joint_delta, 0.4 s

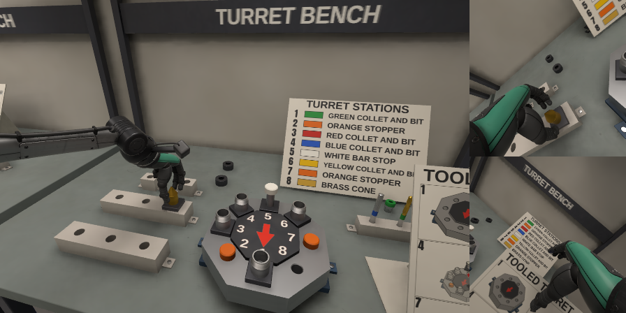R joints 108 107 -64 127 -96 59 -155, 459 -404 306, 42 0 -91, 91 -1 42, 96, tips 15 -12 123, 21 106 124, 4 106 125, -13 107 122, -28 104 102. L joints 119 34 -116 76 89 -45 32, 688 149 88, -1 0 -100, -97 25 1, 44, tips 15 -17 124, 24 -76 125, 6 -76 126, -10 -40 66, -21 -39 60. Torso joints 185. Base. Head -1 15. Camera 186 -2 440, 89 -2 -45, -2 -100 0

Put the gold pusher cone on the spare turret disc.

R500500500500500499500500 L486500495502485515511501t500500500i500500500m500500500r500500500l499500500 B500500500
